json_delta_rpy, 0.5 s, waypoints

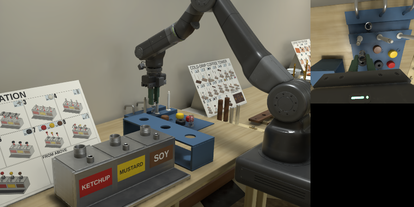R 670 -29 107, 0 0 -100, 0 -100 0, 22. Base. Camera -300 997 503, 66 -70 -28, -73 -69 1

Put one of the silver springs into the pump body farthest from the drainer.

{"arm": {"position": {"x": -63.7, "y": 138.1, "z": 77.9}, "rotation": {"roll": 0.0, "pitch": 0.1, "yaw": 0.0}, "grip": 0.17}}
